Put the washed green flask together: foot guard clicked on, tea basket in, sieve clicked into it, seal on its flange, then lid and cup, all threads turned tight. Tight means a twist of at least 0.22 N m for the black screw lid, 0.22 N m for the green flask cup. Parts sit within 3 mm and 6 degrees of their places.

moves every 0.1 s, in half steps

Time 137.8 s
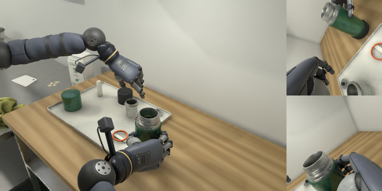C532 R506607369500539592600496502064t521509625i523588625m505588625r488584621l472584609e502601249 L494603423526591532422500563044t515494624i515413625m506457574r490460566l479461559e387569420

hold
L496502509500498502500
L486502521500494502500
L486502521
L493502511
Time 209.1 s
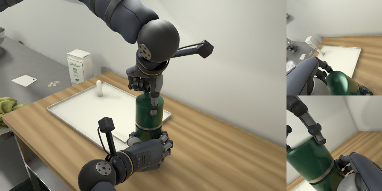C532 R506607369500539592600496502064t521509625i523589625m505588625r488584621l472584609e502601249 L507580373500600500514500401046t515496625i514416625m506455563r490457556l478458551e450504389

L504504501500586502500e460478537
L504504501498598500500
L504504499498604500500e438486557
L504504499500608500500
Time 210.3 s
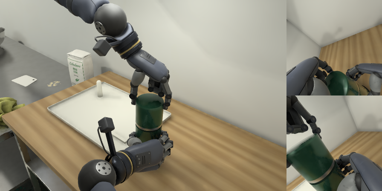C532 R506607369500539592600496502064t521509625i523589625m505588625r488584621l472584609e502601249 L508580371500600501403499524046t514497625i514416625m506455563r490457556l478458551e420504415

Rt499553483r500493500 L500504498500564500500
L498504500500570500500
L500504498498576500500
L499504498498582501500
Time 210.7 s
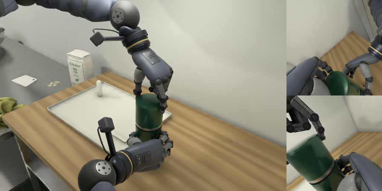C532 R506607369500539592600495502064t521509625i523589625m505588625r488584621l472584609e502601249 L507580371500600501432500573046t515497625i514416625m506455563r490457556l478458551e420520420

L499504498500592502500
L499504498500602502500e565544471
L497504497500608502500
L496504499500608502500e584518447
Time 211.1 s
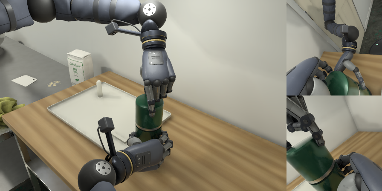C532 R506607369500539592600495502064t521509625i523588625m505588625r488584621l472584609e502601249 L507581371501600501498499600046t515497625i514416625m506455563r490457556l478458551e432530415

L496504499500608502500
L498504500500604502500e577502433
L498504500500590502500
L498504501500570502500
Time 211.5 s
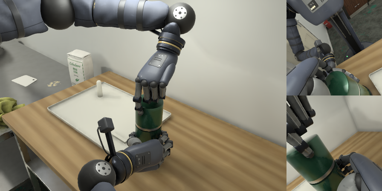C532 R506607369500539592600495502064t521509625i523588625m505588625r488584621l472584609e502602249 L506581371501600500562500578046t515497625i515417625m506455563r490457556l478458551e447531402

L500504502500540502500
Lt500476499
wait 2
L502500500500500500500
hold
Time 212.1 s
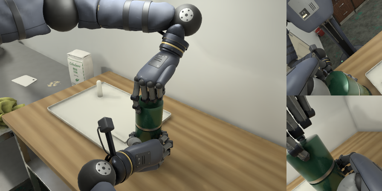C532 R506607369500539592600495502064t521509625i523589625m505588625r488584621l472584609e502602249 L506581371500600500571500571046t515497625i515417625m506455563r490457556l478458551e450531398

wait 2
L500502500t499481499i502517498
L500504500t500493500i501507500
L500504500t500501500i500499500
L500504500500496500500t500502500i500498500
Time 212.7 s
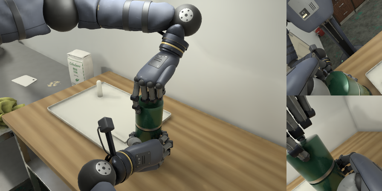C532 R506607369500539592600495502064t521509625i523589625m505588625r488584621l472584609e502602249 L506581371500600500570500571049t515500624i515416625m506455563r490457556l478458551e450531399

L500502500500486500500t500502500i500496500
L502500500500472500500t500503501i500496500
L502500500500448500500t501508500i500487500m500501505r500501502l500501501
L502500500500426500500t500508499m500500506r500502506l501502505e450500549
